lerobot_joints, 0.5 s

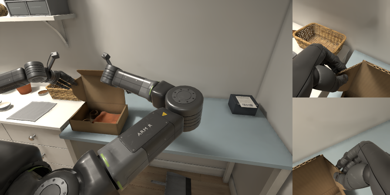R joints 114 42 -94 106 50 -73 132, 633 -139 210, 50 48 -72, 70 -71 1, 0, tips 17 39 124, 22 54 125, 3 49 125, -12 54 121, -27 49 109. L joints 100 42 -76 106 45 -80 122, 635 142 208, 48 -49 -73, -71 -70 0, 0, tips 15 -40 124, 22 -53 126, 4 -53 125, -13 -52 121, -28 -50 109. Torso joints 188. Base. Camera -64 -411 567, 84 19 -50, 20 -98 -4
{"right_j1.pos": 113.6, "right_j2.pos": 42.2, "right_j3.pos": -94.1, "right_j4.pos": 106.0, "right_j5.pos": 49.9, "right_j6.pos": -72.7, "right_j7.pos": 131.6, "right_grip.pos": 0, "right_thumb_x.pos": 16.6, "right_thumb_y.pos": 38.6, "right_thumb_z.pos": 124.0, "right_index_x.pos": 21.6, "right_index_y.pos": 54.0, "right_index_z.pos": 125.4, "right_middle_x.pos": 3.4, "right_middle_y.pos": 49.5, "right_middle_z.pos": 125.4, "right_ring_x.pos": -11.8, "right_ring_y.pos": 54.1, "right_ring_z.pos": 121.3, "right_little_x.pos": -27.2, "right_little_y.pos": 49.2, "right_little_z.pos": 109.3, "left_j1.pos": 99.7, "left_j2.pos": 41.8, "left_j3.pos": -76.3, "left_j4.pos": 105.5, "left_j5.pos": 45.0, "left_j6.pos": -79.8, "left_j7.pos": 122.5, "left_grip.pos": 0, "left_thumb_x.pos": 15.3, "left_thumb_y.pos": -40.0, "left_thumb_z.pos": 123.8, "left_index_x.pos": 22.1, "left_index_y.pos": -53.1, "left_index_z.pos": 126.1, "left_middle_x.pos": 4.2, "left_middle_y.pos": -53.2, "left_middle_z.pos": 124.5, "left_ring_x.pos": -12.6, "left_ring_y.pos": -52.3, "left_ring_z.pos": 120.6, "left_little_x.pos": -27.5, "left_little_y.pos": -49.6, "left_little_z.pos": 109.0, "t1.pos": 187.9, "forward.pos": 0.0, "left.pos": 0.0, "turn_left.pos": 0.0}

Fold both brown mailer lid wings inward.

{"right_j1.pos": 114.0, "right_j2.pos": 32.4, "right_j3.pos": -96.8, "right_j4.pos": 110.2, "right_j5.pos": 43.6, "right_j6.pos": -91.9, "right_j7.pos": 154.0, "right_grip.pos": 0, "right_thumb_x.pos": 16.6, "right_thumb_y.pos": 52.6, "right_thumb_z.pos": 119.0, "right_index_x.pos": 20.6, "right_index_y.pos": 46.0, "right_index_z.pos": 121.4, "right_middle_x.pos": 4.4, "right_middle_y.pos": 44.5, "right_middle_z.pos": 122.4, "right_ring_x.pos": -11.8, "right_ring_y.pos": 53.1, "right_ring_z.pos": 120.3, "right_little_x.pos": -27.3, "right_little_y.pos": 49.7, "right_little_z.pos": 109.2, "left_j1.pos": 100.4, "left_j2.pos": 33.0, "left_j3.pos": -80.5, "left_j4.pos": 110.4, "left_j5.pos": 35.4, "left_j6.pos": -98.4, "left_j7.pos": 143.7, "left_grip.pos": 0, "left_thumb_x.pos": 17.7, "left_thumb_y.pos": -53.6, "left_thumb_z.pos": 117.9, "left_index_x.pos": 19.6, "left_index_y.pos": -40.0, "left_index_z.pos": 120.8, "left_middle_x.pos": 4.3, "left_middle_y.pos": -51.0, "left_middle_z.pos": 124.1, "left_ring_x.pos": -12.5, "left_ring_y.pos": -51.7, "left_ring_z.pos": 121.3, "left_little_x.pos": -27.0, "left_little_y.pos": -49.5, "left_little_z.pos": 108.7, "t1.pos": 186.9, "forward.pos": 0.0, "left.pos": 0.0, "turn_left.pos": 0.0}
